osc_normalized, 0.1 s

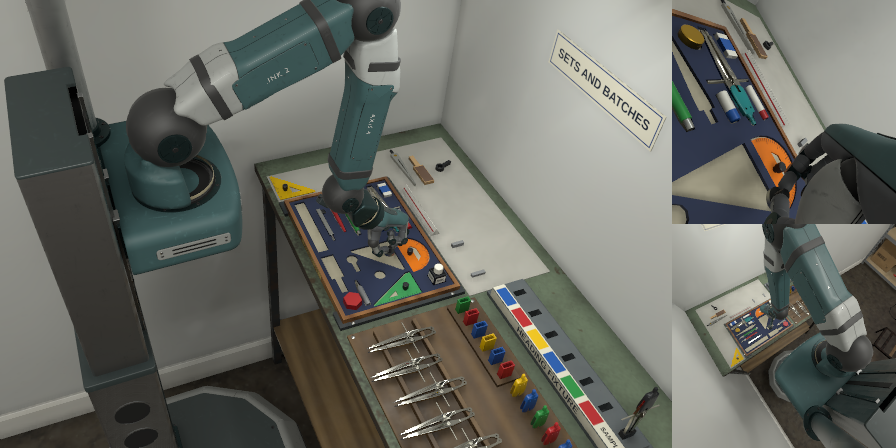R 465 3 869, 5 -18 -98, 97 24 1, 0, tips 18 35 106, 19 56 108, 7 44 63. Base. Camera -33 -840 1893, 29 66 -70, 93 -38 3

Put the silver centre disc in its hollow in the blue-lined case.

[-0.060, -0.043, -0.028, -0.013, 0.000, -0.020, 0.99, 0.000, 0.000, 0.000, 0.000, 0.000, 0.000, 0.000, 0.000, 0.000, 0.000, 0.000, 0.000]
